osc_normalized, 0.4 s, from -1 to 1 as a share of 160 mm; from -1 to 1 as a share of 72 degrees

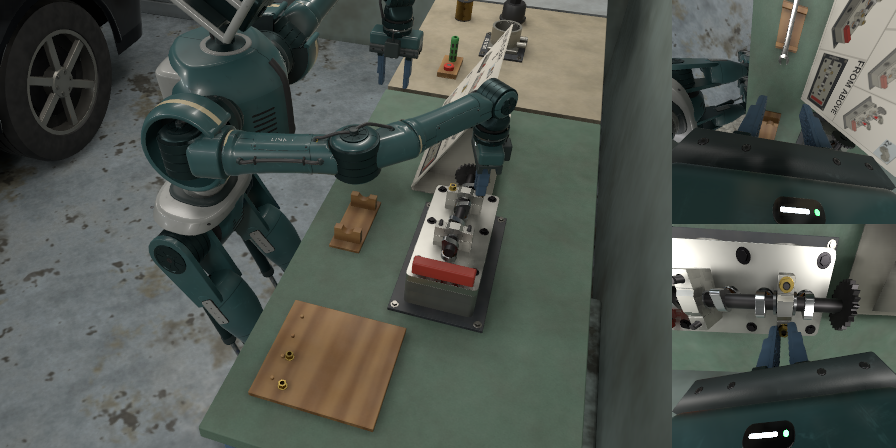R 562 35 993, 0 0 -100, -27 96 0, 12. L 314 254 1082, -1 0 -100, 100 0 -1, 47. Base. Camera 616 -1061 1823, -24 71 -66, 95 32 0

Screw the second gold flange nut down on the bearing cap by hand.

[0.000, 0.000, 0.000, 0.000, 0.000, -0.595, 1.00, 0.000, 0.000, 0.000, 0.000, 0.000, 0.000, 0.15, 0.000, 0.000, 0.000]
